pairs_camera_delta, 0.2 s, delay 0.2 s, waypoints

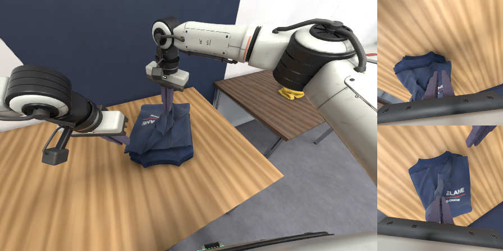R -87 -73 517, -14 61 78, -93 -35 11, 4. L -222 53 427, -1 39 92, -100 3 -3, 12. Base. Head -8 45. Camera 520, 0 -71 -71

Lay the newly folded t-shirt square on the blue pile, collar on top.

R: position x=+33 y=+43 z=+3 rotation rx=+0.0 ry=-1.4 rz=-1.4 grip=+1 | L: position x=+0 y=+0 z=+0 rotation rx=-0.2 ry=-0.4 rz=+0.1 | base forward=-1 left=+0 turn_left=+0.0 | head pan=+0.5 tilt=+0.0
